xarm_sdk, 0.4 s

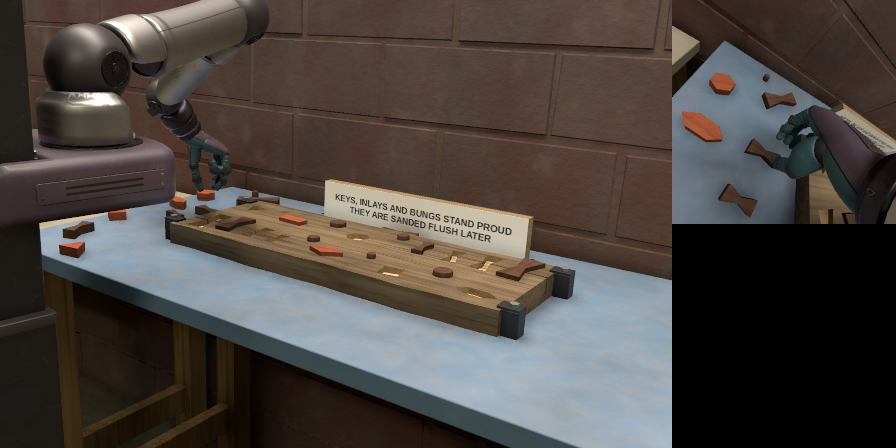R 529 408 77, 0 0 -100, 100 -5 0, 23, tips 15 27 125, 23 66 126, 7 66 125, -10 40 66, -22 39 60. Base. Camera -400 -976 444, 67 69 -27, 72 -69 3
arm.set_servo_cartesian([528.9, 407.7, 76.6, -179.8, 0.2, 86.9])
arm.set_gripper_position(207)
arm.move_thumb(15.2, 27.4, 124.5)
arm.move_index(23.3, 65.5, 125.7)
arm.move_middle(6.6, 65.9, 125.4)
arm.move_ring(-9.8, 40.4, 65.7)
arm.move_little(-21.7, 38.7, 59.8)
base.move(0.0, 0.0, 0.0)

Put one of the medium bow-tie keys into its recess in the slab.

arm.set_servo_cartesian([528.3, 408.9, 54.0, -180.0, 0.1, 86.6])
arm.set_gripper_position(205)
arm.move_thumb(15.3, 27.3, 124.5)
arm.move_index(23.3, 65.6, 125.7)
arm.move_middle(6.5, 65.3, 125.4)
arm.move_ring(-9.8, 40.4, 65.0)
arm.move_little(-21.5, 38.8, 59.9)
base.move(0.1, -0.1, 0.0)
